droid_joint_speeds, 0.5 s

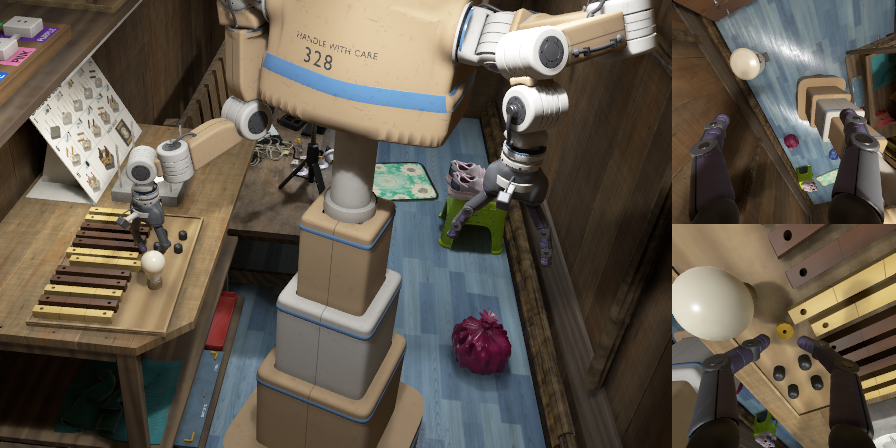R joints -2 -7 25 87 36 -81 39, 250 -397 57, 0 0 -100, -17 -99 0, 32, tips 0 -25 146, 0 24 147. L joints 129 45 -125 92 -84 26 -140, 400 394 467, 0 0 -100, 0 -100 0, 126, tips 0 75 146, 0 -74 147. Torso joints 734. Base. Camera 1339 476 1113, -77 -29 -57, -40 91 7

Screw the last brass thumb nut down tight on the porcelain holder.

[0.09, -0.07, 0.20, -0.22, -0.15, 0.21, -0.03, 0.75, 0.000, 0.000, 0.000, 0.000, 0.000, 0.000, 0.00, 0.00, 0.00, 0.01, 0.00, 0.00, 0.00, 0.00, 0.000, 0.000, 0.000, 0.000, 0.000, 0.000, 0.000, 0.000, 0.000, 0.000]
